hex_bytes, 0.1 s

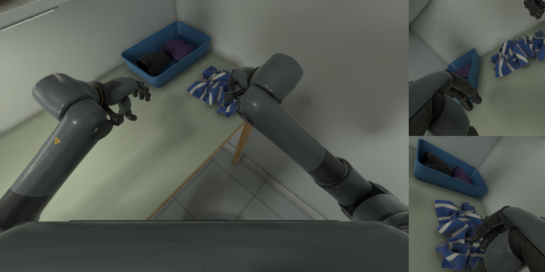R 100 433 385, -1 100 9, -18 -9 98, 42, tips 17 18 123, 26 76 125, 6 76 125, -15 76 121. L -196 437 352, 6 99 15, -34 16 -93, 54, tips 17 -11 123, 27 -82 125, 6 -82 124, -16 -82 121. Base. Head 0 60. Camera 1369, 0 87 50, 100 0 0

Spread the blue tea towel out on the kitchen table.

8008008008008008009208008008008008008008008008008008008007FE80C7FD8008008006F88008008008008008008008008008008008008008007C0800800
